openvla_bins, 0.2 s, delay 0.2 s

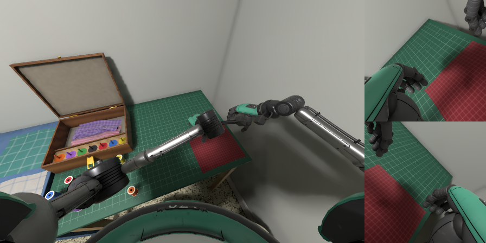R 255 10 575, -3 63 78, -55 -66 51, 67, tips 15 6 124, 21 87 125, 4 88 126, -13 89 122, -27 86 110. L 85 51 544, 2 64 77, 11 76 -64, 66, tips 15 -7 125, 21 -88 126, 4 -88 125, -12 -89 122, -28 -90 109. Base. Head 0 48. Camera 594, 0 -64 -77

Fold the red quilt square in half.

128 131 133 128 128 128 178 128 128 128 128 128 128 128 128 128 128 128 128 128 128 128 129 131 133 128 128 128 177 128 128 128 128 128 128 128 128 128 128 128 128 128 128 128 128 128 128 128 128
